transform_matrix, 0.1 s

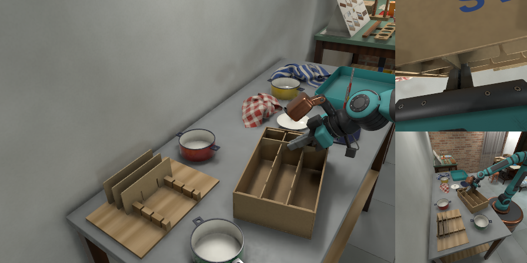R 626 -84 83, 76 9 -64, -12 99 0, 2. Camera 425 699 650, 47 -70 -54, -85 -52 -7
matrix: -0.639 -0.121 0.760 0.626 -0.077 0.993 0.094 -0.084 -0.766 0.002 -0.643 0.083; gripper: 0.002

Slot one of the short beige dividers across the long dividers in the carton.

matrix: -0.639 -0.121 0.760 0.626 -0.077 0.993 0.094 -0.085 -0.765 0.002 -0.643 0.077; gripper: 0.000
